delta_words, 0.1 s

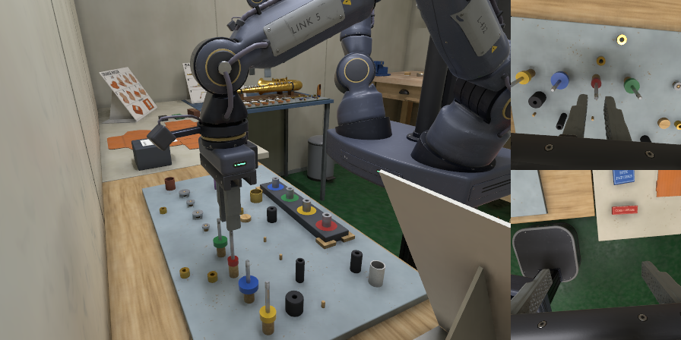R 11 88 1104, 0 100 0, -43 0 90, 110. L -47 248 429, 0 100 0, -42 0 91, 20. Base. Camera 1174, -1 37 93, 100 3 0

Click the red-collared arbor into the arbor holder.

R right 0 tipaway 0 L down 4 tipaway 0 B500500500
